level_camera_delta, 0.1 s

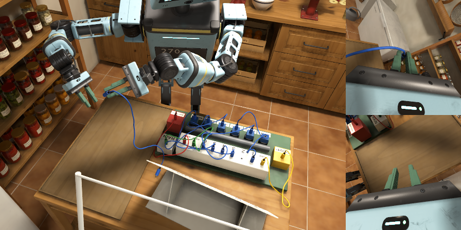R -344 844 857, 50 78 -37, -59 -1 -81, 29. L -207 632 689, -90 25 -35, -42 -66 62, 13. Base. Camera 1023, 1 73 68, 100 -1 0

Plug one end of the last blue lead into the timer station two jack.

R502500498500500500500 L502501498500500500487 B496496485
